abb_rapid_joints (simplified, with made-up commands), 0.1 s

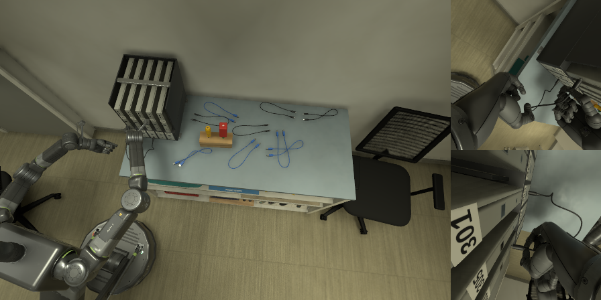R joints 104 19 -99 52 122 -60 129, 700 -28 142, 27 91 -30, -2 -31 -95, 0, tips 17 38 105, 19 52 107, 7 45 62, -10 43 56, -22 41 51. L joints 66 25 -47 87 70 -70 132, 610 -1 106, 16 -96 -21, -33 -26 91, 12, tips 17 -28 107, 18 -66 108, 6 -44 75, -10 -40 66, -22 -39 60. Torso joints 194. Base. Camera 336 -721 1354, 34 11 -93, 32 -95 1
T_ROB_R: MoveAbsJ [103.7,19.4,-99.0,52.2,122.1,-59.9,129.1], v10, fine, tool0;
T_ROB_R: g_MoveTo 0.0;
T_ROB_R: Set_thumb [16.6,37.6,104.6];
T_ROB_R: Set_index [19.4,52.4,107.3];
T_ROB_R: Set_middle [6.6,45.2,62.4];
T_ROB_R: Set_ring [-10.4,43.0,55.8];
T_ROB_R: Set_little [-22.0,41.5,50.9];
T_ROB_L: MoveAbsJ [65.6,24.6,-47.3,87.3,69.6,-70.2,131.5], v10, fine, tool0;
T_ROB_L: g_MoveTo 11.8;
T_ROB_L: Set_thumb [17.2,-27.9,106.5];
T_ROB_L: Set_index [17.7,-65.9,107.6];
T_ROB_L: Set_middle [6.4,-43.6,74.6];
T_ROB_L: Set_ring [-10.0,-40.4,65.7];
T_ROB_L: Set_little [-21.6,-39.0,59.8];
Set_torso [194.1];
Set_base [0.0,0.0,0.0];

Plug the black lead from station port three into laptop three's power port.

T_ROB_R: MoveAbsJ [103.6,18.8,-98.8,51.2,122.2,-60.1,128.7], v40, fine, tool0;
T_ROB_R: Set_thumb [19.3,47.2,100.1];
T_ROB_R: Set_index [21.0,42.2,100.6];
T_ROB_R: Set_middle [6.6,45.2,62.3];
T_ROB_R: Set_ring [-10.2,42.4,55.9];
T_ROB_R: Set_little [-21.2,40.6,51.5];
T_ROB_L: MoveAbsJ [65.6,24.6,-47.3,87.2,69.7,-70.1,131.4], v10, fine, tool0;
T_ROB_L: g_MoveTo 11.7;
T_ROB_L: Set_thumb [17.4,-27.2,106.0];
T_ROB_L: Set_index [18.3,-65.8,107.6];
T_ROB_L: Set_middle [6.6,-43.2,74.8];
T_ROB_L: Set_ring [-10.0,-40.3,65.6];
T_ROB_L: Set_little [-21.1,-39.1,59.3];
Set_base [0.1,-0.1,0.0];
